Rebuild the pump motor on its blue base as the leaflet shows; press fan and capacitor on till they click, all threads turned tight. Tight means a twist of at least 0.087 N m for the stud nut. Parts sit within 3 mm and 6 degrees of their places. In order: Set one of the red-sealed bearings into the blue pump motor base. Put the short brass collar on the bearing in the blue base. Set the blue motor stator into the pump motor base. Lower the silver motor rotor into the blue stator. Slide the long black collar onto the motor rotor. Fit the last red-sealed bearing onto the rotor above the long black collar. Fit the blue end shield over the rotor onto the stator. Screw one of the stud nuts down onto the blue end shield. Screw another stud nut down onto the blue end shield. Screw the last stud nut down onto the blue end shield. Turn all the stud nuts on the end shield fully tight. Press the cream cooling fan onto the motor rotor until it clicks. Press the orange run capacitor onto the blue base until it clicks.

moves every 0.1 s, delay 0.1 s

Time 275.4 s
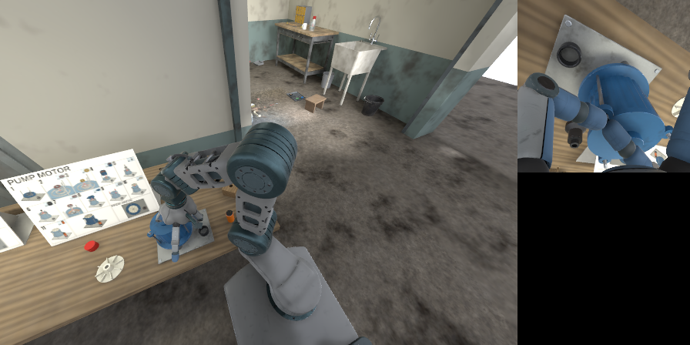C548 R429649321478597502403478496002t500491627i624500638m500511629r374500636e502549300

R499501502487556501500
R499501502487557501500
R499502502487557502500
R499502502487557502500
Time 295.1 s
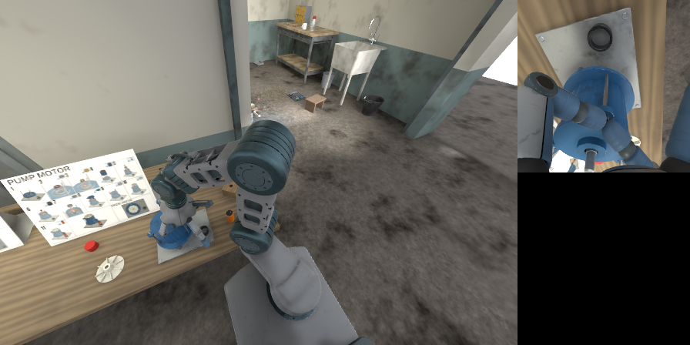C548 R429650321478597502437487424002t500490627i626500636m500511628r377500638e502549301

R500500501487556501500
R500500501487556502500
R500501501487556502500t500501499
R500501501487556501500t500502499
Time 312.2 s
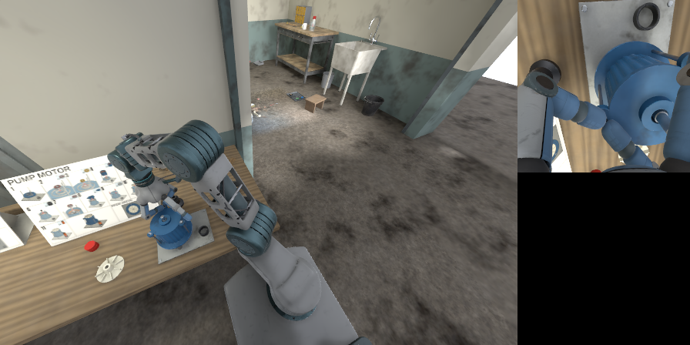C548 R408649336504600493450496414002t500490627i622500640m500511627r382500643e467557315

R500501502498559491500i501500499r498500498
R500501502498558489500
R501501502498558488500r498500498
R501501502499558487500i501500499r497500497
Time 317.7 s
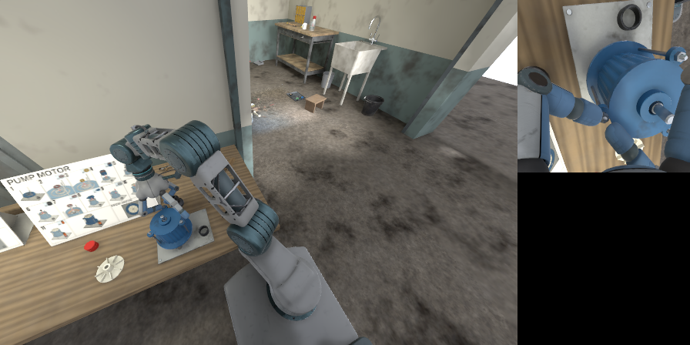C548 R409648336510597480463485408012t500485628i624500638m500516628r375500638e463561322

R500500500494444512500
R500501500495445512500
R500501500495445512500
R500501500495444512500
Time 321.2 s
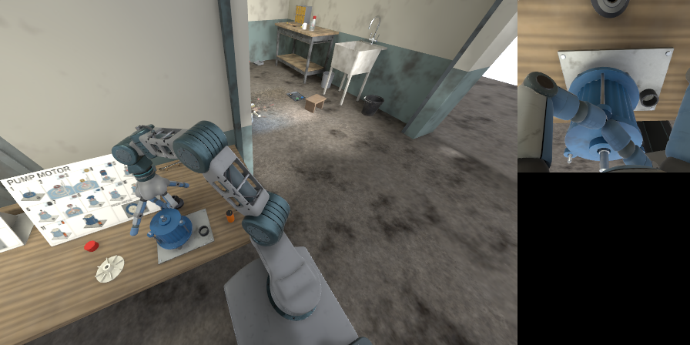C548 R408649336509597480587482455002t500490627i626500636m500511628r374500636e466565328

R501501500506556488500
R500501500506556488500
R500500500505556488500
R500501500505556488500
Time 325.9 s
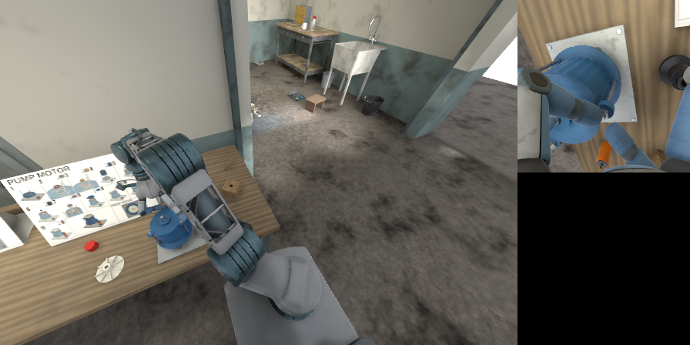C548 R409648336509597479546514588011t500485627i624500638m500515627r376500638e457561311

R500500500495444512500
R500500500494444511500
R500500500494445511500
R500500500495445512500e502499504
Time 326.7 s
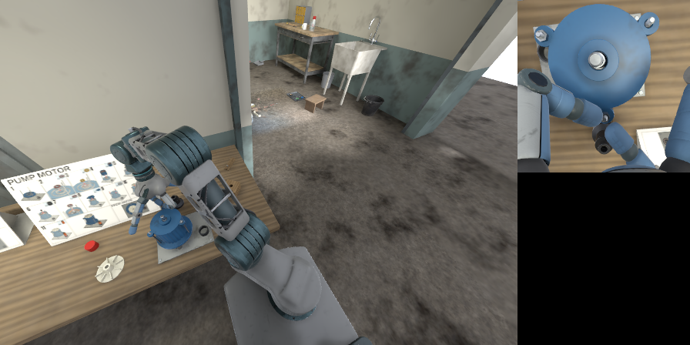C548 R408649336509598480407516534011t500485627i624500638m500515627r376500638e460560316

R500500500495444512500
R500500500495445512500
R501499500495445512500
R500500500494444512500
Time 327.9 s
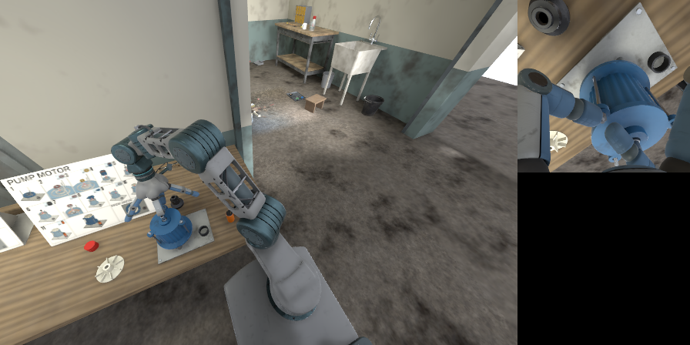C548 R409649336509597479553477418011t500485627i624500638m500515627r376500638e466564327

R501502500495444512500
R501501500496456509500
R500500500498478505500
hold
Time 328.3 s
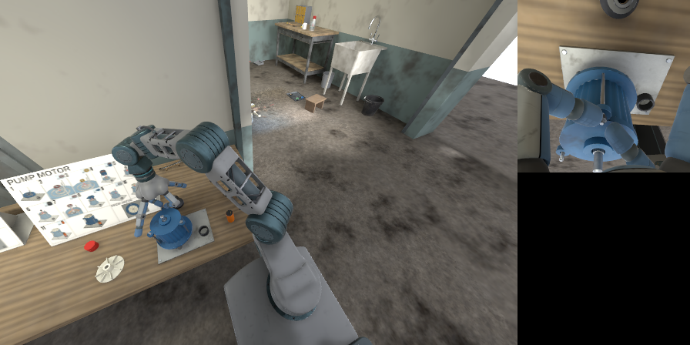C548 R409649336510598480597486480011t500485627i624500638m500515627r376500638e467567330

hold
hold
Rt500505500m500495500
hold
Rm500495500
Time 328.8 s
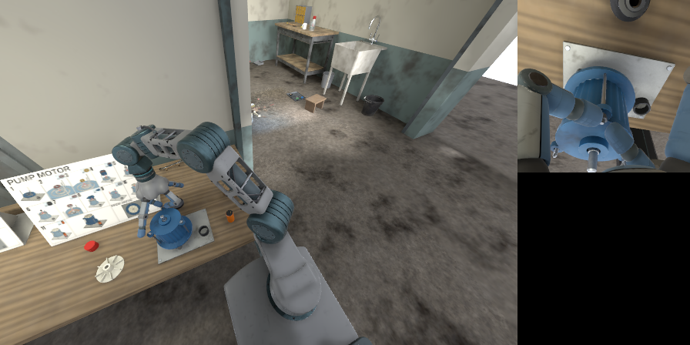C548 R408649336509598480598488485010t500486627i624500638m500514627r376500638e467567330

Rt500500501m500495500
Rt500499500m500495500
Rt500502499i499500501m500498498r501500501
Rt500503498i495500504m500497496r503500503
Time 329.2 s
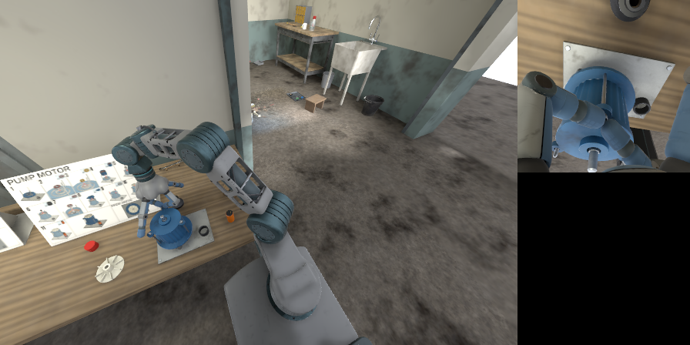C548 R408649336509598480598488485002t500488628i624500638m500509628r376500638e467567330

R500501500t500505497i494500505m500496495r504500504
Ri494500505r505500505
Ri495500504m500494495r507500505
Ri507500494r496500496
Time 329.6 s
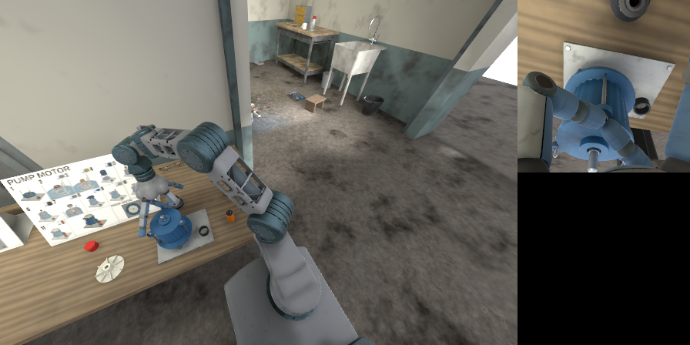C548 R408649336509598480598488485002t500489627i619500642m500510628r379500641e467567330

Ri508500493r496500496
Rr493500494
Rr495500495
hold
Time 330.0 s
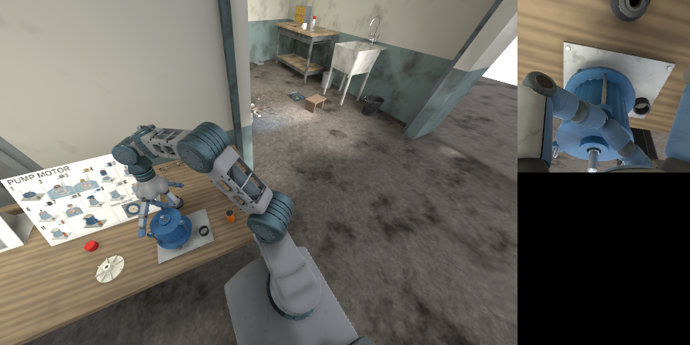C548 R408649336509598480598488485002t500489627i625500637m500510628r377500639e467567330

Ri501500499
hold
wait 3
R501501500502523495500
R501501500504545490500
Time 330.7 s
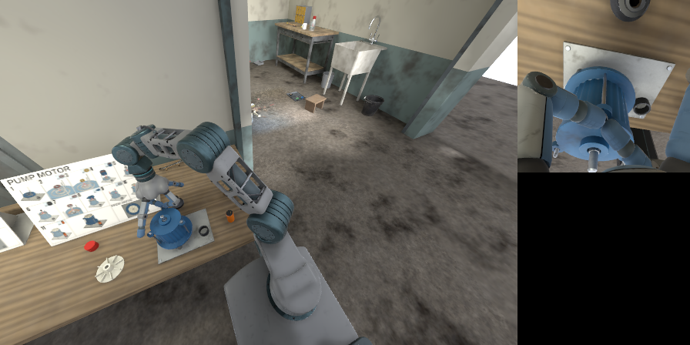C548 R408649336509598480598488485002t500489627i626500636m500510628r375500637e467567330

R501502501505556488500
R501502501505557488500
R501501501505557488500
R500501501505556488500
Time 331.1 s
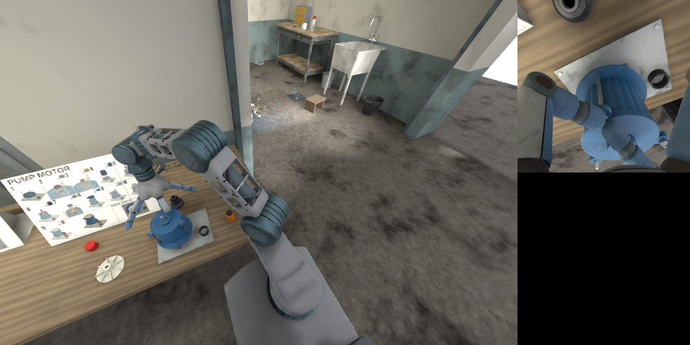C548 R408649336509597480561478424002t500490627i626500636m500510628r375500637e466564328

R500501501506556488500
R500502501506557488500
R500502501505557488500
R500502501505557488500
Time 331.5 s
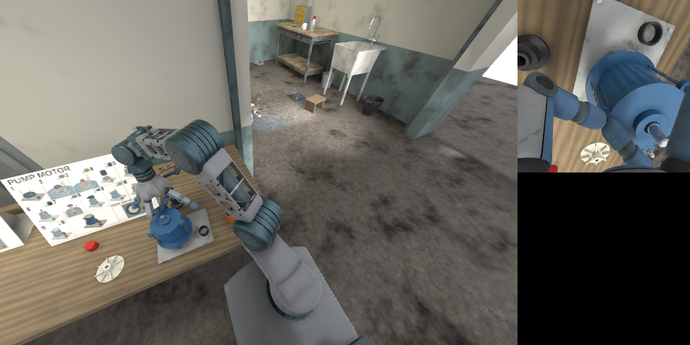C548 R408649336509598480482482403002t500490627i626500636m500511629r375500637e464562324

R500501501505557488500
R500501502505557488500
R500502502505556488500
R501502502505556488500
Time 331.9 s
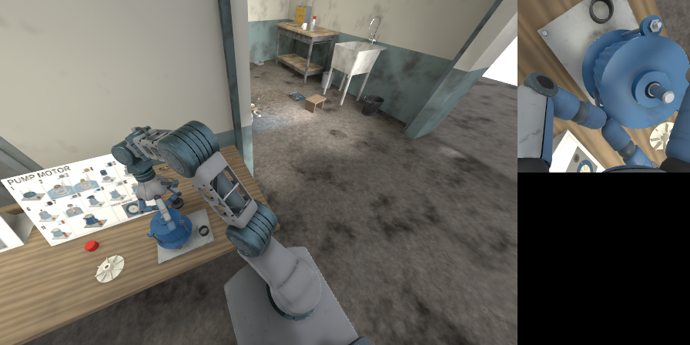C548 R408649336509598480415497447002t500490628i626500636m500510628r375500637e463560321

R501502502505557488500
R501502502505557488500
R502502502505557488500
R502501502505557488500
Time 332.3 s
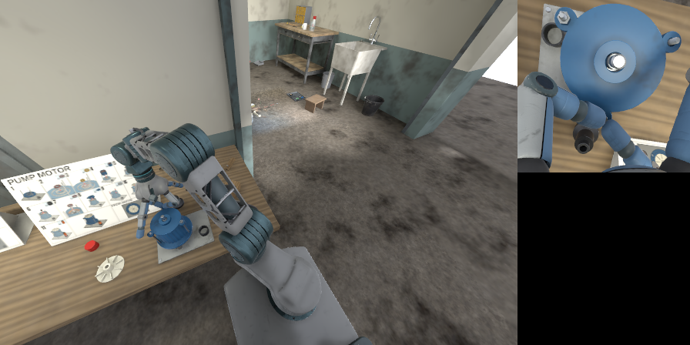C548 R408650336509598480404514525002t500489628i626500636m500510627r375500637e461560317

R502501502505557488500
R502501501505557488500
R502501501505557488500
R502502501505557488500
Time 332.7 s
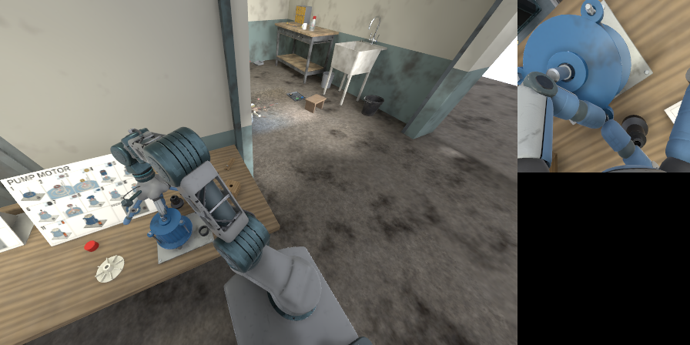C548 R408650336509598480457522588002t500489628i626500636m500510627r375500637e459560314

R501502501505557488500
R501501501505556488500
R501501501505556488500
R501502501506557489500
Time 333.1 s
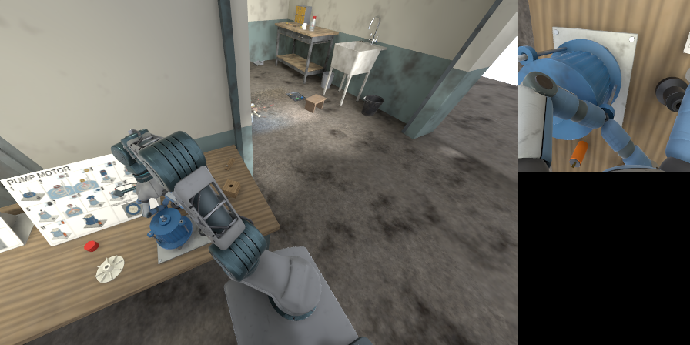C548 R408650336510597480538515591002t500489628i626500636m500510627r375500637e457561312

R501502501506557489500
R501502501505557488500
R501502501505557488500
R501502502505553489500
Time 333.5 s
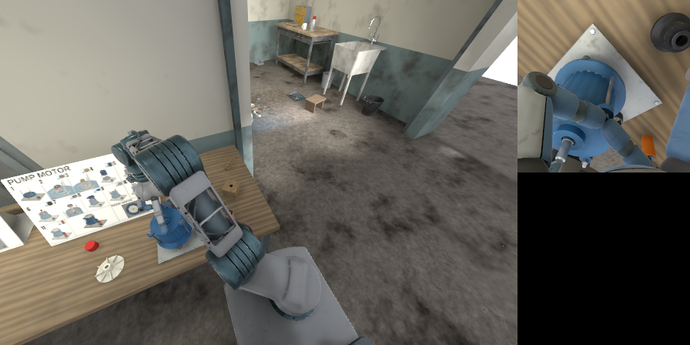C548 R408650336509598480594498535002t500489628i626500636m500510628r375500637e456561309

R501502502503534493500
Rm500494494
hold
hold
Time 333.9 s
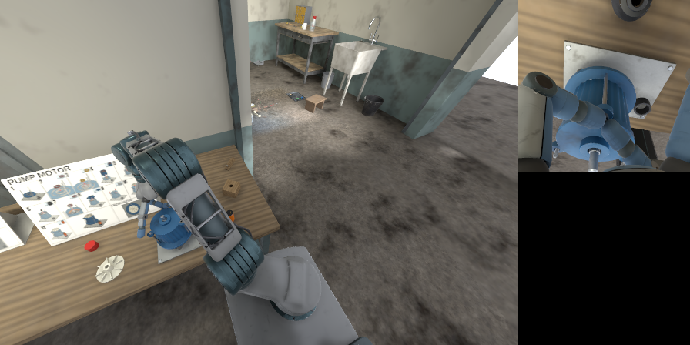C548 R408650336509598480598488485002t500489627i626500636m500510628r375500637e456562308

Rt500502499m500497497r499500499
Rt500500501m500500501r501500500
Rt500498500m500502500r500500499
Rt500495500m500505500r499500499
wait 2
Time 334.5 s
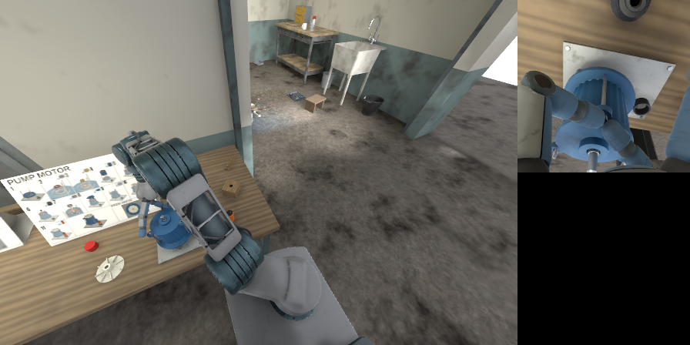C548 R409650336509598480598488485005t500487627i626500636m500512628r379500640e456562308

Ri499500501m500502500r498500499
Rr499500500
R500499500499488502500i498500502
R500498500497467507500e500500499
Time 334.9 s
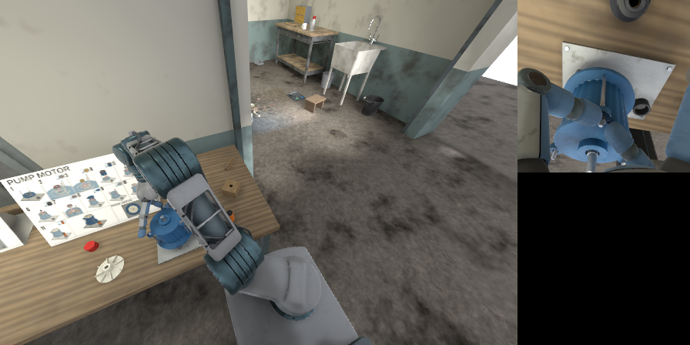C548 R409650336509597480598488485012t500484627i626500636m500515628r375500637e456562308

R500497500495451510500
R500498500495445512500
R500498500495444512500
R501499500494443512500
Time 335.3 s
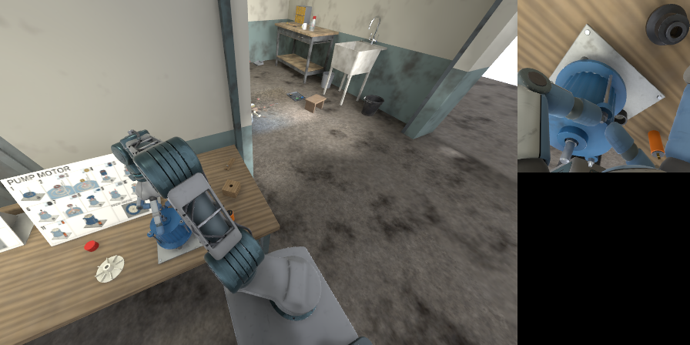C548 R409649336509597480589501545012t500484627i624500638m500515628r376500638e456561309

R500499500494444511500
R500500501495444512500
R500500500495444512500
R501499499494444512500
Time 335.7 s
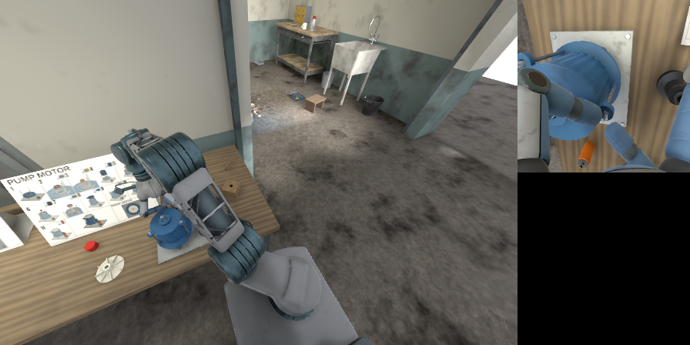C548 R409649336509597480527517595012t500484627i624500638m500515628r376500638e458560311

R500499500494444511500
R500500501495444512500
R500500500495444512500
R500500500495445512500
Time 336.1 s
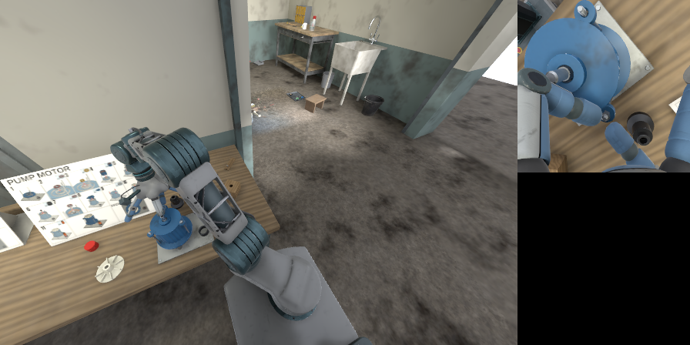C548 R409649336509597480446522581012t500484627i624500638m500515628r376500638e459560314

R500500500494445511500
R501500500494444511500
R501500500495444512500
R500500500495444512500
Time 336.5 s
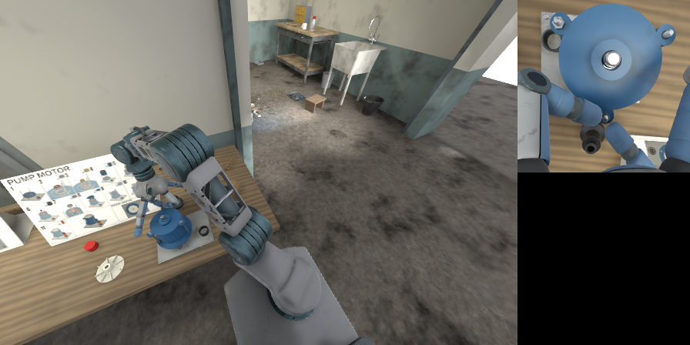C548 R409649336510597479402513514012t500484627i624500638m500515628r376500638e461560318

R500500500495444512500
R500500500494444511500
R500500500494445511500e502502506
R500500500495445512500
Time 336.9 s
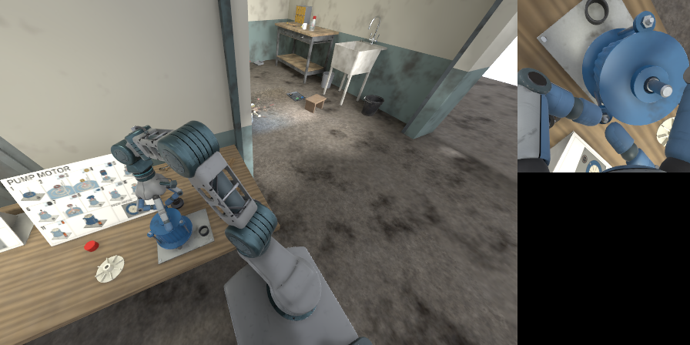C548 R409649336510597480422495437012t500484627i624500638m500515628r376500638e463561321

R500500500495444512500
R501500500495444512500
R500500500494444512500
R500501500494444512500
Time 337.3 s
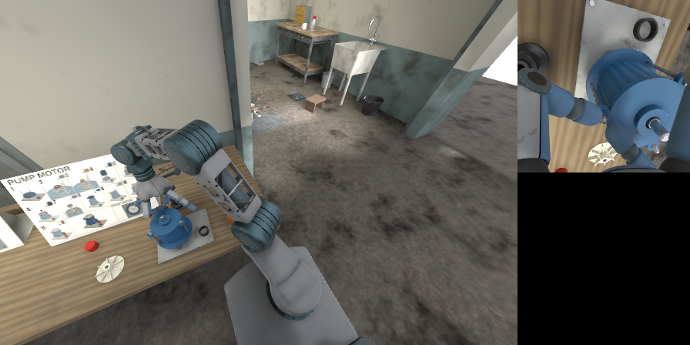C548 R409649336510597480494480402012t500484627i624500638m500515628r376500638e464562324

R500501500495445512500
R500501500495445512500
R500501500495444512500
R500502501494444512500
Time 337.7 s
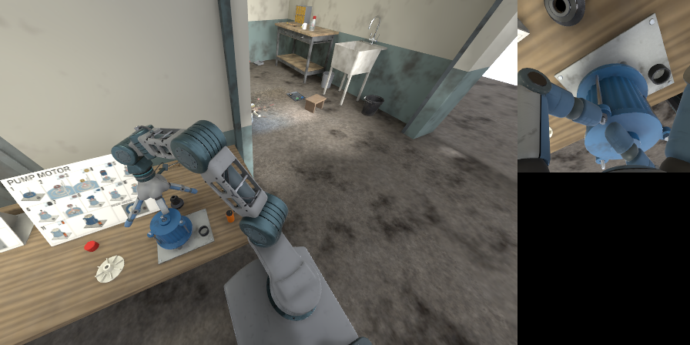C548 R408649336509597480570479431012t500484627i624500638m500515628r376500638e466564328

R501502501495457509500
R501501500498479505500
hold
R500500500500500500500
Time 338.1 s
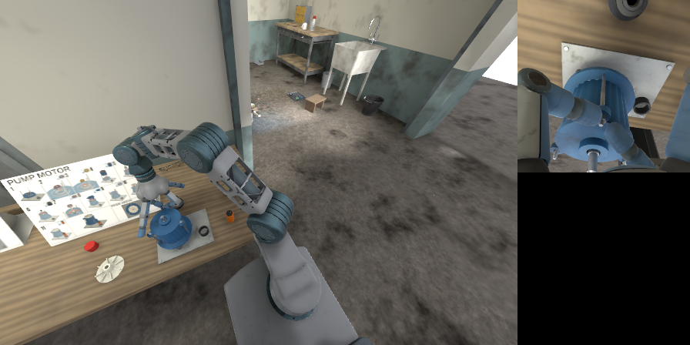C548 R409650336509597480598487484012t500484627i624500638m500515628r376500638e467567330

hold
hold
Rt500505500m500495499
hold
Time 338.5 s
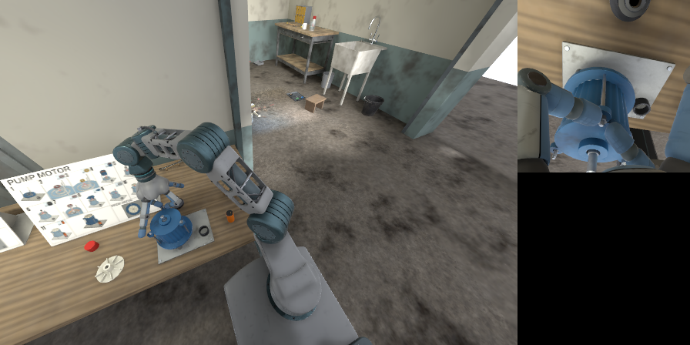C548 R409650336510597480598487485012t500484627i624500638m500515628r376500638e467567331

Rt500505500m500495500
Rt500499500m500495500
Rt500499500m500495500
Rt500503498i498500502m500497497r501500501
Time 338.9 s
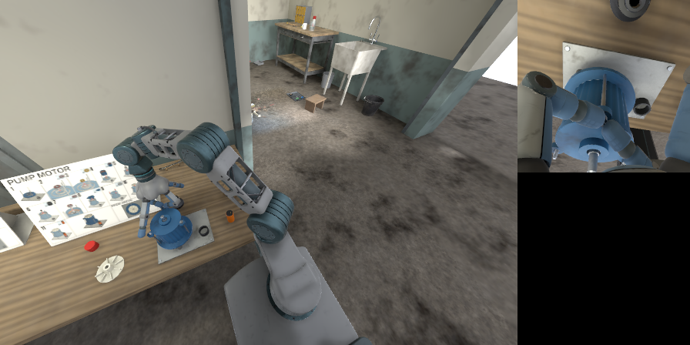C548 R409650336509597480598487485003t500488628i624500638m500510628r376500638e467567331

Ri495500504m500499497r503500503
Rt500504498i494500505m500499497
Ri495500505r503500503
Ri496500503
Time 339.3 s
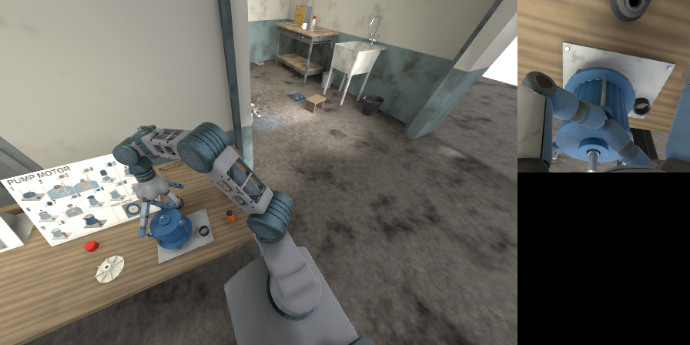C548 R409650336509597480598487484002t500489627i620500641m500510627r378500640e467567331

hold
hold
Ri507500494m500497497r496500496
Ri509500492
Ri509500492
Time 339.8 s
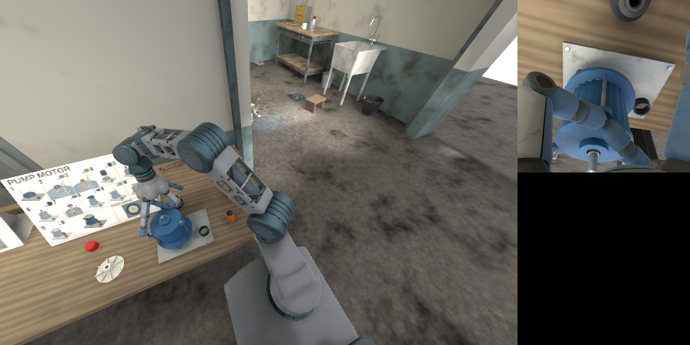C548 R408650336509597480598487485002t500489627i617500643m500510627r379500641e467567331

Rr496500496
hold
Rr496500496
hold
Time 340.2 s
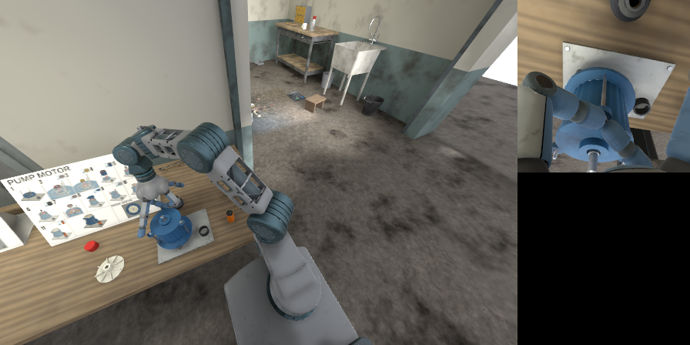C548 R408650336509597480598487485002t500489627i626500636m500510627r374500636e467567331

hold
hold
R501500499502523495500
R500500499504545491500
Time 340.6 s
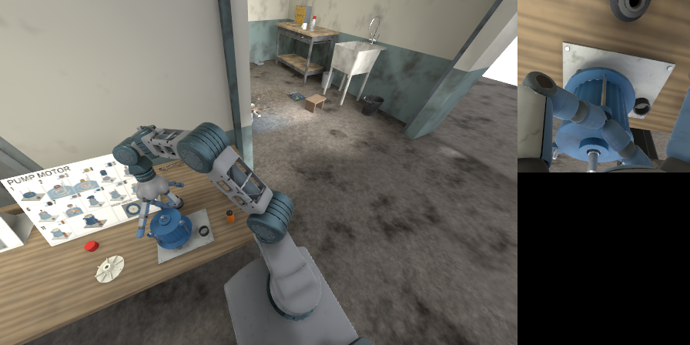C548 R408650336509597480597487481002t500489627i626500636m500510627r372500634e467567331

R500500499506555488500
R500500499506556488500r499500499
R500500500506556488500
R499500500505556488500
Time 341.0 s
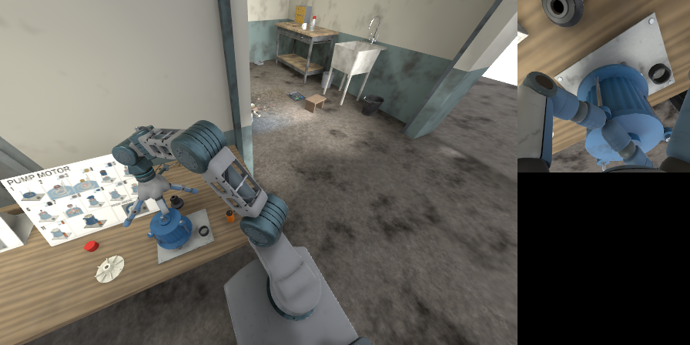C548 R409650336509597480552478417002t500489627i626500636m500511627r371500634e466564328

R499500500505556488500r499500499
R499500500505556488500
R499500501506556488500
R499501501506556488500
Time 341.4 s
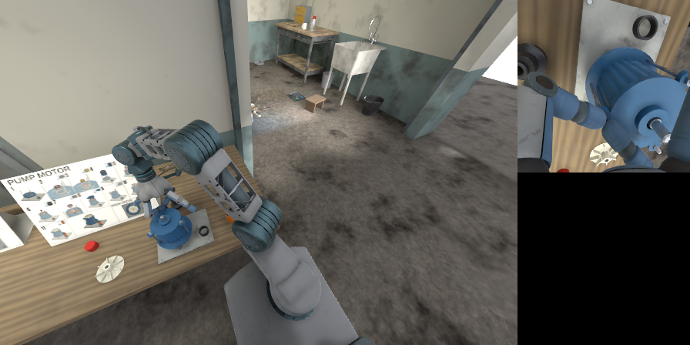C548 R408650336509597479471483406002t500490627i626500636m500511627r371500633e464562324

R500501501505556488500
R500501501505556488500
R500501501505556488500
R500500501505556488500
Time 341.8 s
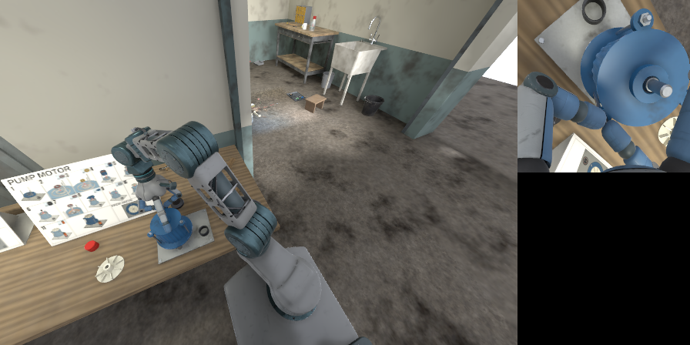C548 R408650336509597480410500457002t500490627i626500636m500511627r371500633e462561321

R500500502505556488500
R501500501505556488500
R501500501506556488500
R500500500505555488500
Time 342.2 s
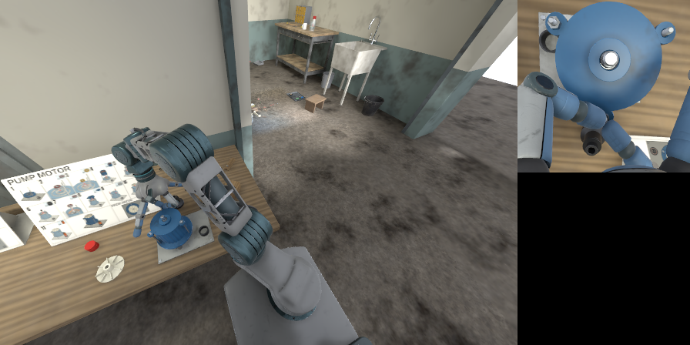C548 R408650336509597480408516536002t500490627i626500636m500511627r371500633e461560318

R500500500505555489500
R500500500505556489500
R500500500506556488500m500497498
R500501500505556488500
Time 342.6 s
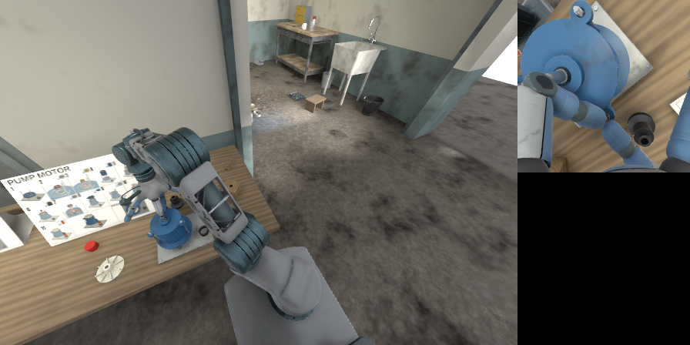C548 R408650336509597479467522592002t500489627i626500636m500510627r371500633e459560314

R500501501505556488500
R500501501505556488500
R500501501506556488500
R500501501506556488500
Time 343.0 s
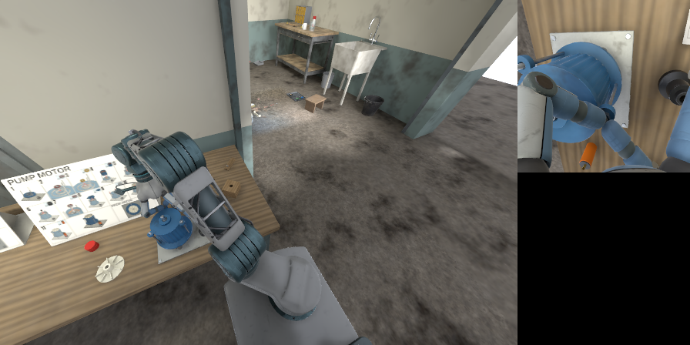C548 R408650336509597480548514587002t500489627i626500636m500510627r371500633e457561312

R500501501505556488500
R500501502505556489500
R500501502505556489500
R501500501505552489500
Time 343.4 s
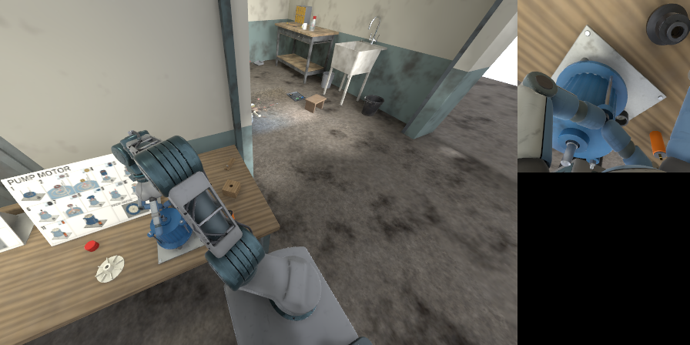C548 R408650336509597480597496524002t500489627i626500636m500510627r371500633e456561309

R501500501503533493500
R501500500501513497500
hold
hold
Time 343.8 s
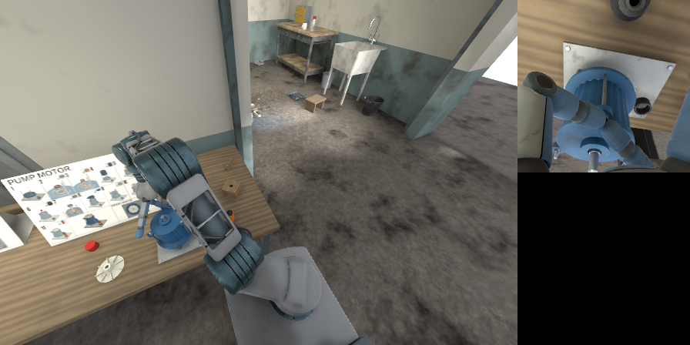C548 R408650336509597480598487484002t500489627i626500636m500510627r371500633e456562308

Rm500498498
Rt500501499m500499499
Rt500499500m500501500
Rt500496500m500504500
Rt500496500m500505500
Rr501500501
Ri499500501r503500503
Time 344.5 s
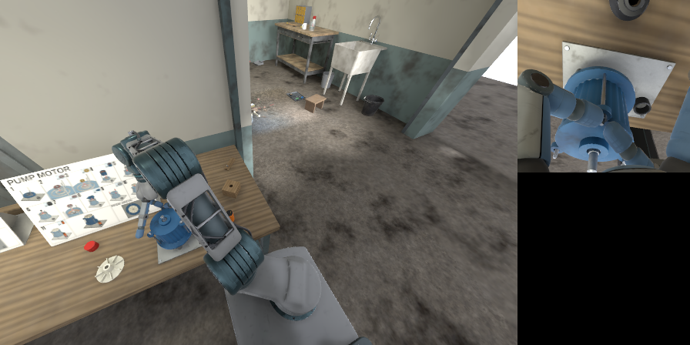C548 R409650336509597479598487484009t500486627i626500636m500514627r371500633e456562308

Ri499500502r504500504
R500500500500496501500
R500499500498477505500r503500503
R500499500496456509500i499500501
R500498500495446511500
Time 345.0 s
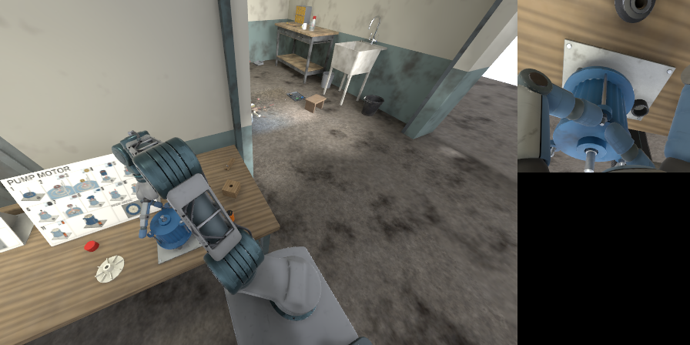C548 R408650336509597480599490497011t500485627i625500637m500515627r375500637e456562309

R500498500494444512500
R500499500494444512500e502500503
R500500501495444512500
R500501500495444512500
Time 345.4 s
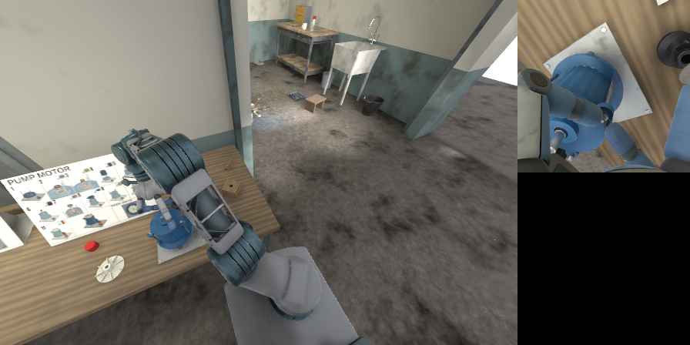C548 R408649336509597479571508570011t500485627i625500637m500515627r376500638e457561310

R500501500495444511500
R501502500494444511500
R500501499495448511500
R500501500497467507500
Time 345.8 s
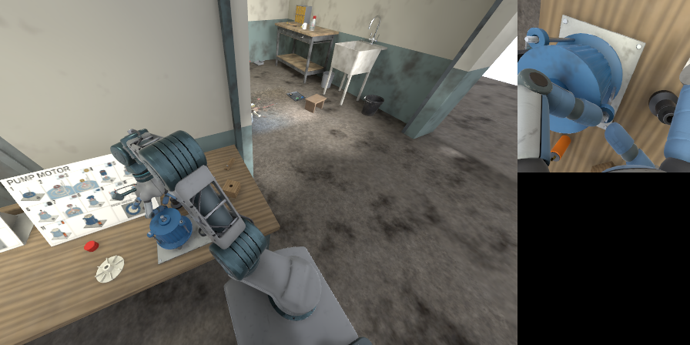C548 R408650336510597480496521598011t500485627i625500637m500515627r376500638e458560313

hold
R500500500499498500500
hold
hold
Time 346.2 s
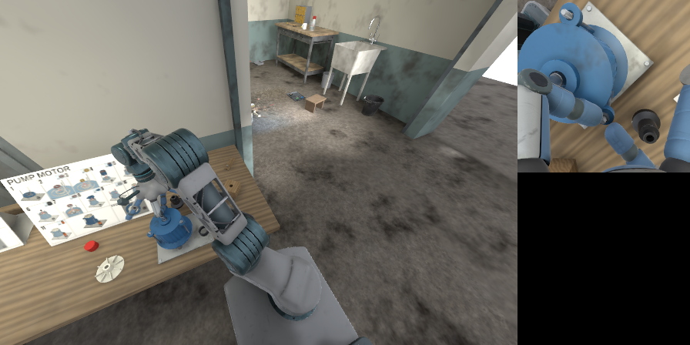C548 R408650336510597480466522591011t500485627i625500637m500515627r376500638e458560314

hold
Rt500505500m500495500
hold
Rt500505500
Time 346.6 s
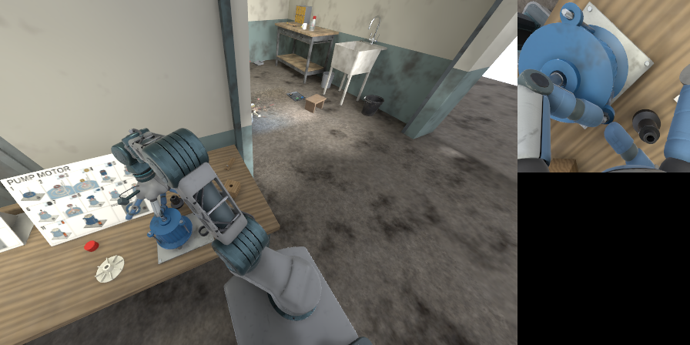C548 R408650336510597479466523591007t500487628i625500637m500513627r376500638e458560314

Rt500499500m500495500
Rm500495500
Rt500503498i499500501m500498498r501500501
R500501499500500500500t500507495i496500504m500495494r506500505
